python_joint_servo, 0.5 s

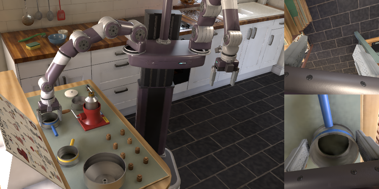R joints 66 75 21 47 0 36 89, 261 -646 51, 0 -1 -100, 41 -91 1, 94. L joints 2 15 9 114 0 41 -2, 405 197 363, 0 0 -100, 0 100 0, 94. Torso joints 923. Base. Camera 1521 -371 1012, -84 14 -53, 12 99 6
right.servo_j([1.159, 1.314, 0.371, 0.822, 0.002, 0.623, 1.557])
right.gripper.move(0.094)
left.servo_j([0.029, 0.269, 0.164, 1.994, 0.000, 0.714, -0.029])
left.gripper.move(0.094)
torso.move(0.923)
base.move(0.000, 0.000, 0.000)

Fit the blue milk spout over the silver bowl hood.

right.servo_j([1.158, 1.307, 0.370, 0.826, 0.001, 0.630, 1.559])
right.gripper.move(0.082)
left.servo_j([0.028, 0.270, 0.164, 1.994, 0.000, 0.714, -0.028])
